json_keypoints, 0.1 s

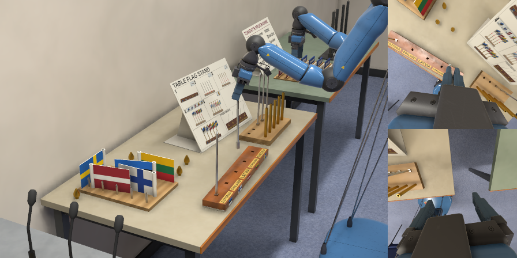R 519 -373 1033, 0 0 -100, 0 -100 0, 94. L 595 319 1060, 30 11 -95, 35 -94 0, 7. Base. Camera -108 2367 1865, 36 -84 -40, -92 -39 -1
{"right": {"points": [518.3, -373.1, 1153.1, 518.6, -316.1, 1033.0, 518.6, -430.1, 1033.1]}, "left": {"points": [559.8, 305.9, 1174.1, 600.1, 305.9, 1060.2, 590.6, 331.6, 1060.1]}, "base": [0.0, 0.0, 0.000]}

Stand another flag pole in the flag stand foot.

{"left": {"points": [554.1, 350.5, 1172.4, 592.6, 361.2, 1058.7, 582.6, 379.0, 1058.9]}, "base": [0.1, -0.1, 0.000]}
